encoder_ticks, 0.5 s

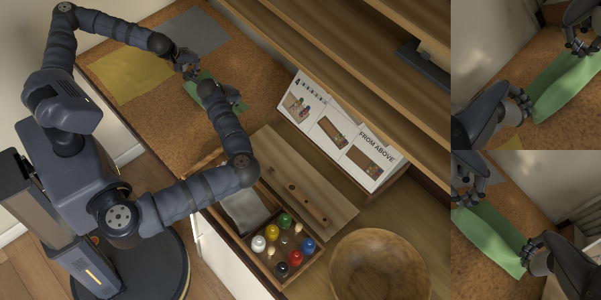R joints 93 11 -97 90 -118 69 -111, 560 71 67, -6 -2 -100, 95 31 -6, 0, tips 16 46 122, 24 57 125, 6 55 124, -10 43 56, -22 41 51. L joints 96 63 -102 116 62 -64 59, 531 258 68, -7 0 -100, -100 3 7, 0, tips 15 -45 122, 24 -56 125, 5 -54 124, -10 -43 56, -22 -42 51. Torso joints 700. Base. Camera 67 -691 1332, 27 42 -87, 84 -55 0
3106,2175,940,3076,702,2829,782,0,16,46,122,24,57,125,6,55,124,-10,43,56,-22,41,51,3145,2762,891,3364,2754,1322,2721,0,15,-45,122,24,-56,125,5,-54,124,-10,-43,56,-22,-42,51,700,0,0,2048

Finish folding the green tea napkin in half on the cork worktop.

3100,2168,936,3049,695,2813,768,0,18,59,115,22,47,121,5,47,120,-10,43,56,-21,41,52,3135,2749,893,3340,2744,1336,2716,0,17,-59,116,22,-47,121,5,-46,120,-10,-43,55,-21,-41,51,700,0,0,2048
